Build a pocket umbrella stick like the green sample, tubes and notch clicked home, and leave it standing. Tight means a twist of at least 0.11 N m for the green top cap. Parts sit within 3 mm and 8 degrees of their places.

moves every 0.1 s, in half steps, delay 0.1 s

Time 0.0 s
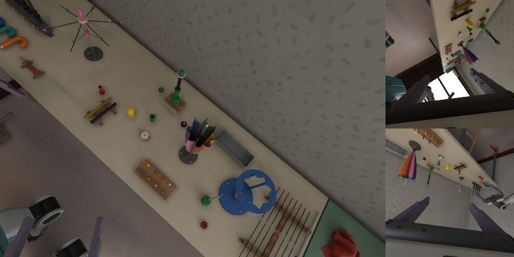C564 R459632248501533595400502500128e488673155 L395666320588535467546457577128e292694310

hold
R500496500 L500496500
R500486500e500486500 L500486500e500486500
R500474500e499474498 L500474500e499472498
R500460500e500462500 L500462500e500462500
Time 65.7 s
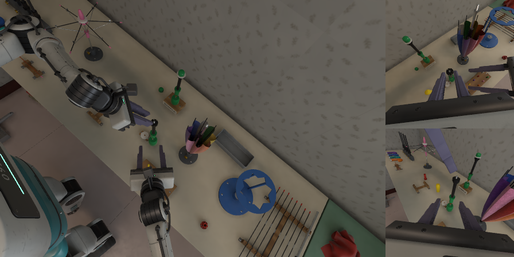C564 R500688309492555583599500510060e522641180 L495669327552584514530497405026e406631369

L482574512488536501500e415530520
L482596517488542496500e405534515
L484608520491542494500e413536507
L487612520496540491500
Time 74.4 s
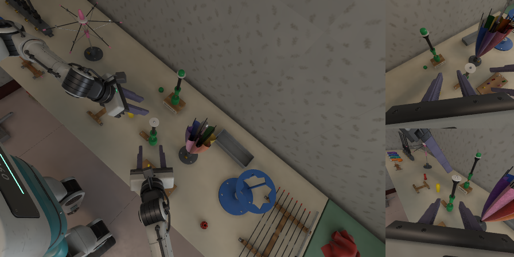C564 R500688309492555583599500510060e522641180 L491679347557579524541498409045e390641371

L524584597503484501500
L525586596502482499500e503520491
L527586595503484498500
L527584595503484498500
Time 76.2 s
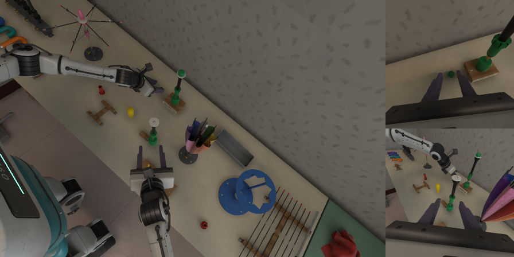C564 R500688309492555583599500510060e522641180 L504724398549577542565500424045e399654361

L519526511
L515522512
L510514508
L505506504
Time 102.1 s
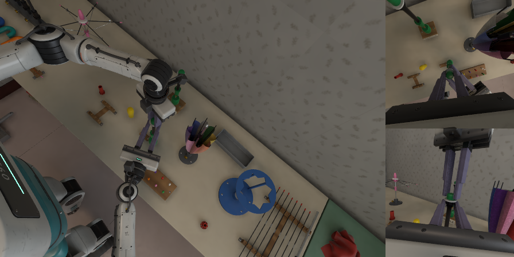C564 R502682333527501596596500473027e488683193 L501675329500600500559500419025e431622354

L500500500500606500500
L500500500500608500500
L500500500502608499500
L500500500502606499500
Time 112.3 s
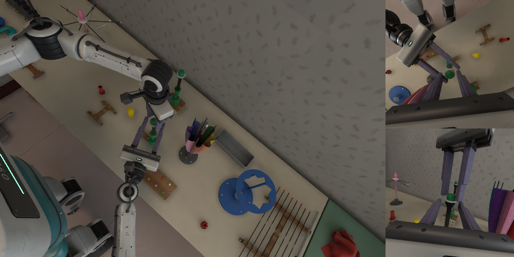C564 R502682333526500597597500474055e488683193 L501676329500600500445500584044e431617355

R495500482 L500482500
R492500469 L500472500499498498500e499478503
R490500459 L500468500498496497500e497480507
R488500460 L495468503494492492500e483490518
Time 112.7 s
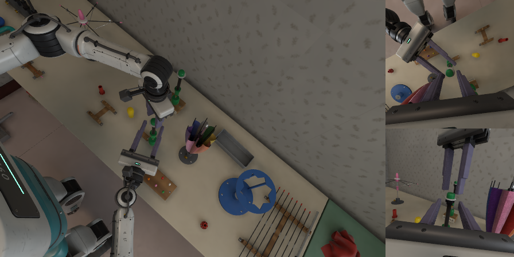C564 R500682327526501597597500474055e486682187 L501671329501600500444501583044e430614355

R490500466498502497500 L487468506490486485500
R486496468494504494500 L472470512486478476500
R480492463493506490500 L453474519482472469500
R480496451e489486454 L445478522480470470500
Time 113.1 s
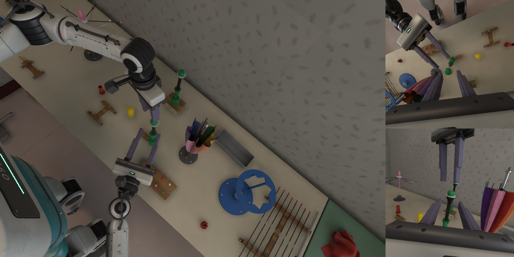C564 R498681320528503596596496472055e486680181 L497665331516598493435516575044e421615363

R485502441504500502500 L449484517482472473500
R494504444508498509500 L461492509487480480500
R495504460507496507500 L474496505491488487500
R497502481503496505500 L486498504496494493500
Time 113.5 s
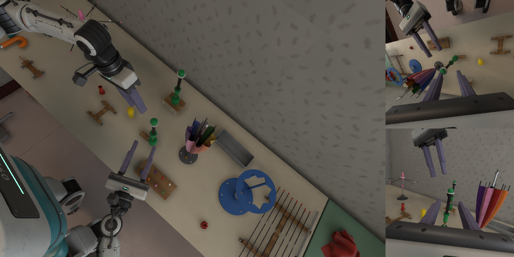C564 R495682308528501596596499472055e479677170 L486661335537592487428537559044e398620373

R500502493501498502500
R502500499
hold
hold
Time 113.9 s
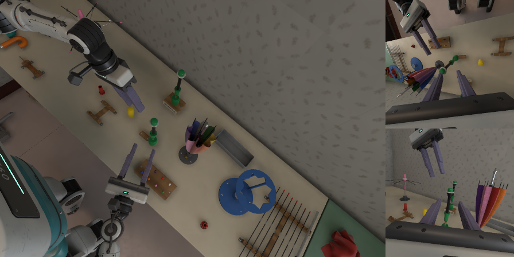C564 R495682307526500596596500474055e476677166 L485661335539591486428539557044e394621374

hold
hold
hold
hold
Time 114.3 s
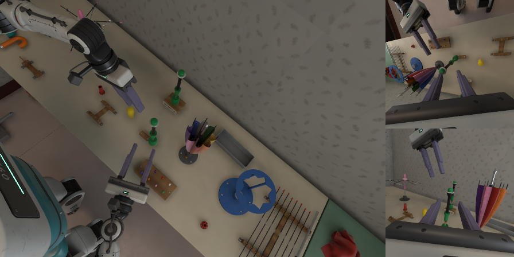C564 R495682307526500596596500474055e476677167 L485661335538591486428539557044e394621374

hold
hold
hold
hold
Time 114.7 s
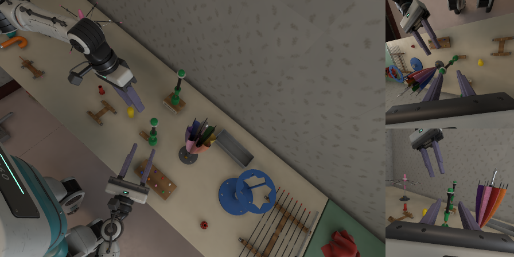C564 R495682307526500596596500474055e476677167 L485661335538591486428539557044e394621374

done
